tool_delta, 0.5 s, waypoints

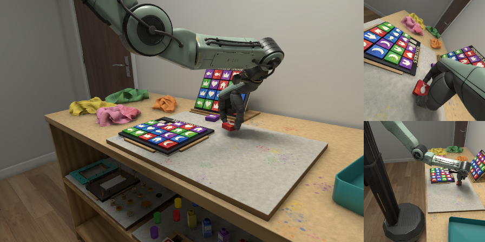R 155 283 779, 0 100 0, -48 0 88, 25, tips 19 25 148, 20 85 150, 8 52 83, -14 49 74. Base. Camera 348, -2 33 94, 100 5 0

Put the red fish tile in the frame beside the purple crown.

R523534488496501553485t500504499i500496499m500501497r500502498 B500500500
